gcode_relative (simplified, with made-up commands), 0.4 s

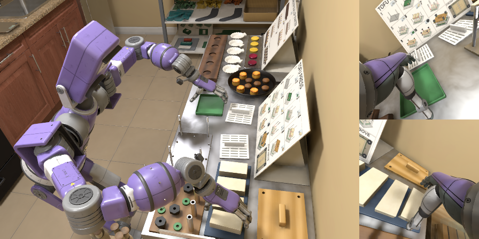R 641 -215 67, -1 0 -100, 99 -11 -1, 96, tips 15 -18 120, 21 111 121, 4 112 122, -12 112 119. L 490 360 48, 3 0 -100, -100 -2 -3, 96, tips 15 32 111, 21 -125 111, 4 -126 112, -13 -127 108. Base. Camera 705 -759 936, -24 72 -65, 97 23 -10

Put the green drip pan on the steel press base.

T2 G91 G1 X-1.2 Y19.0 Z0.0 A0.2 B0.1 C0.0 S96.0
